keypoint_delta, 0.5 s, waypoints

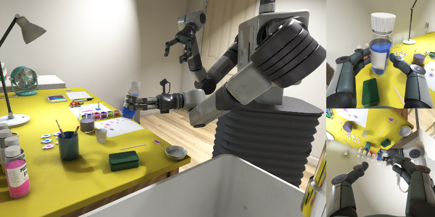R 52 41 904, -43 72 -55, 89 21 -41, 55, tips 0 -37 145, 12 35 146, -12 35 146. L -98 201 678, -98 6 -18, -16 19 97, 36, tips 0 27 145, 12 -26 146, -12 -27 146. Camera 404, 2 30 95, 100 -6 0

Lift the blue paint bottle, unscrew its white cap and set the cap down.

R473486398560571585478497501t500497500i500503500m500503500 L578481566502473496496471526t500475491i500519494m500520494
